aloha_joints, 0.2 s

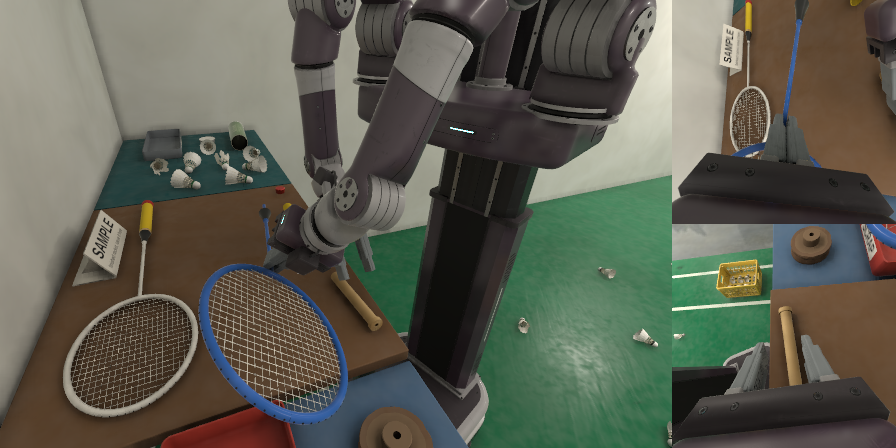R joints -11 30 85 73 122 43 -11, 298 -13 75, 14 61 -78, 97 -23 0, 48. L joints -11 30 74 52 88 41 -21, 460 -37 160, 16 -70 -70, -67 44 -60, 6. Torso joints 876. Base. Camera 691 355 490, -58 -64 -50, -74 67 2
[-0.190, 0.526, 1.289, 0.901, 1.538, 0.714, -0.374, 0.06, -0.191, 0.528, 1.480, 1.266, 2.131, 0.742, -0.186, 0.51, 0.876, 0.000, 0.000, 0.000]

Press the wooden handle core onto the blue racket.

[-0.190, 0.525, 1.290, 0.902, 1.538, 0.713, -0.374, 0.00, -0.200, 0.537, 1.479, 1.257, 2.137, 0.741, -0.183, 0.51, 0.876, 0.000, 0.000, 0.000]
